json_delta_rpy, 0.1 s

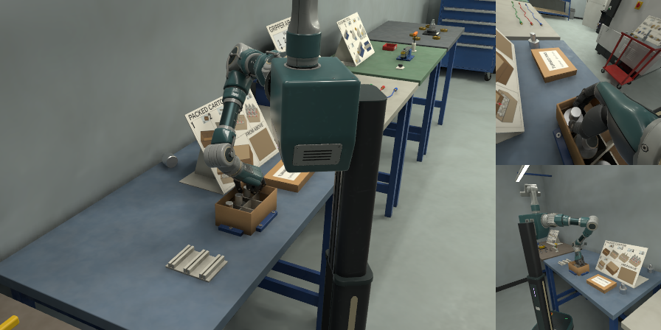R 139 -388 68, 5 -39 -92, -99 -16 2, 27, tips 15 24 124, 23 65 125, 7 68 125, -10 41 57, -22 41 52. Base. Camera 266 1119 878, -8 -90 -43, -100 8 0

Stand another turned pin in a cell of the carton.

{"arm": {"position": {"x": 1.9, "y": -0.7, "z": 5.5}, "grip": 0.33, "thumb": {"thumb_x": -1.1, "thumb_y": 1.2, "thumb_z": 0.0}, "little": {"little_x": 0.9, "little_y": -2.4, "little_z": 0.9}}}
